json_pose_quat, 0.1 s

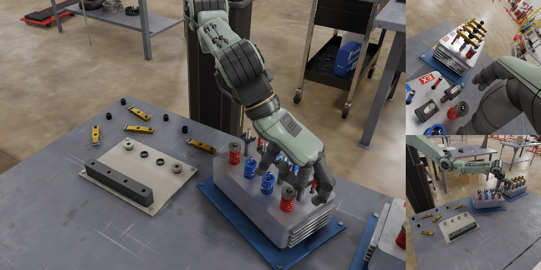R 610 553 186, 4 1 -100, 9 100 1, 109, tips 21 -11 148, 29 120 151, 8 114 151, -14 48 80. Base. Camera 1146 661 703, -69 -40 -61, -50 87 -1
{"arm": {"position": [0.610, 0.553, 0.186], "rotation": [0.017, 0.043, 0.999, 0.007], "gripper": 0.109, "thumb": [0.021, -0.011, 0.148], "index": [0.029, 0.120, 0.151], "middle": [0.008, 0.114, 0.151], "ring": [-0.014, 0.048, 0.080]}, "base": [0.000, 0.000, 0.000]}

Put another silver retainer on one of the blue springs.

{"arm": {"position": [0.611, 0.553, 0.186], "gripper": 0.115, "thumb": [0.020, -0.013, 0.148], "index": [0.031, 0.125, 0.150], "middle": [0.008, 0.126, 0.150]}}
